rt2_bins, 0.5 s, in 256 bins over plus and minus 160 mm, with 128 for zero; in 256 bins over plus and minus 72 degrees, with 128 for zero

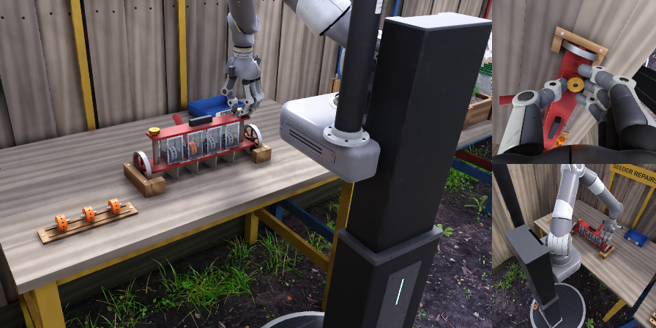R 554 25 181, 0 0 -100, -92 -39 0, 26, tips 0 -23 176, 30 15 177, 0 27 179, -30 14 176. Base. Camera -633 756 719, 74 -48 -47, -52 -85 4

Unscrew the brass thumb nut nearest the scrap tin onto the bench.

0 127 128 128 128 128 234 235 128 125 129 128 129 128 128 129 128 128 129 128 128 128 128
